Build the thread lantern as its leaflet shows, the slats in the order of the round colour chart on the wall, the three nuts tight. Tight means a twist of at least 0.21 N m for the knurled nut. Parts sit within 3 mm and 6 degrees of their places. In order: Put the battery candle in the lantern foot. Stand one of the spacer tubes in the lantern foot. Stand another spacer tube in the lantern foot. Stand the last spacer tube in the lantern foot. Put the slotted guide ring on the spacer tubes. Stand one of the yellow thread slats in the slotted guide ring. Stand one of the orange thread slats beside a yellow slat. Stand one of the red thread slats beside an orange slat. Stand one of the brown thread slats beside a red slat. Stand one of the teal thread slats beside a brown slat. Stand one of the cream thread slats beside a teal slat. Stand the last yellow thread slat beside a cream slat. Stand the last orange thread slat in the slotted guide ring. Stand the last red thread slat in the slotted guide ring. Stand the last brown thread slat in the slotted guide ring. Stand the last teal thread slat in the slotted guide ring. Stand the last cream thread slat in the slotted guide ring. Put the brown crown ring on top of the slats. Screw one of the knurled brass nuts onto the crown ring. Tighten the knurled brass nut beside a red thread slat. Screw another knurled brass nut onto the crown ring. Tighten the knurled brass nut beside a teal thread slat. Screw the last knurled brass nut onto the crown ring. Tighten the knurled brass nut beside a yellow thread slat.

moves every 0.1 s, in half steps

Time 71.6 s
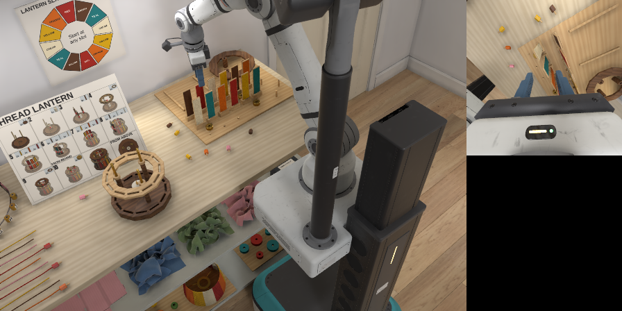C546 R449720557500600500472500596046e506618496

R552502601501458502500
R553508599500460500500
R551512598502462499500
R548526592502470499500
R543536583500478500500
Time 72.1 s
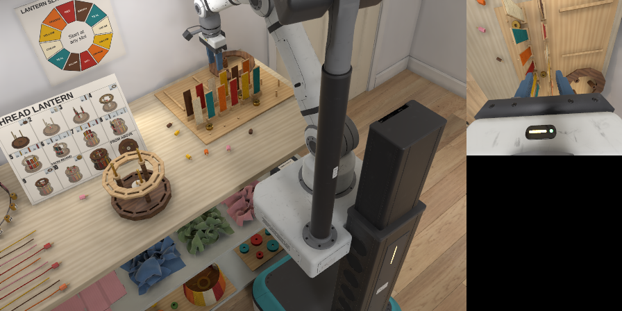C546 R462723581499600500444500583046e509624510

R530540554500488500500
R514536527
R502522504
R500508500
hold
hold
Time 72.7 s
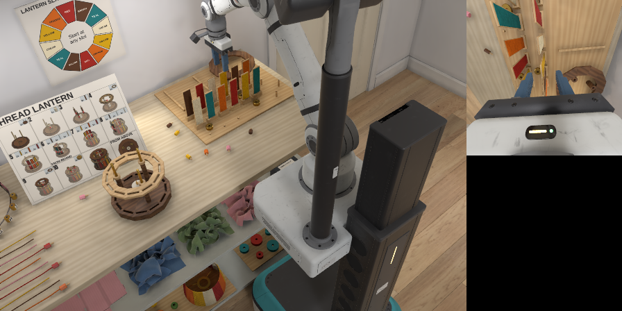C546 R465729587499600500441500580046e509629516

hold
hold
R499510498500500500480
R500524496
R500538496
R499542498
